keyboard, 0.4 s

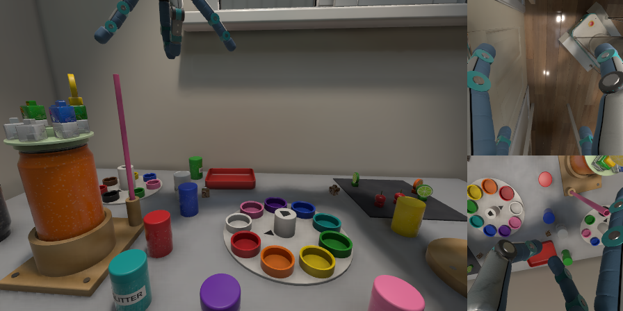R -90 -66 346, 0 100 1, -45 -1 89, 14, tips 0 -14 123, 90 0 114, 0 14 123, -96 0 108. L -406 -107 -40, 0 100 0, 74 0 67, 126, tips 0 73 123, 73 0 123, 0 -73 123, -73 0 123. Base. Head -42 16. Camera 233, 0 28 96, 100 0 0

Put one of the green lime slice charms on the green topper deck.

R> d79 f44 w32 q6
